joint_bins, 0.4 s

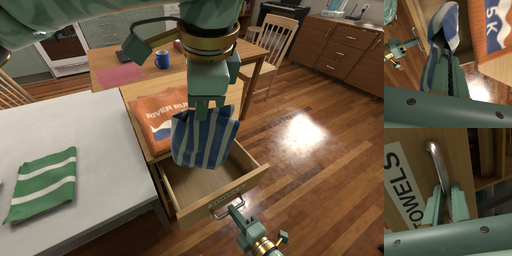R joints 30 52 -89 117 -50 -60 31, 388 -137 635, 84 42 -36, -32 -17 -93, 12. L joints 126 10 -79 101 147 -125 48, 447 -17 1026, 16 1 -99, 99 1 16, 3. Torso joints 185. Base. Head 0 46. Camera 220 0 1217, 70 0 -72, 0 -100 0

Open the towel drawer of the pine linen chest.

124 131 127 130 123 126 131 14 128 128 128 128 128 128 128 0 128 128 128 128 128 128
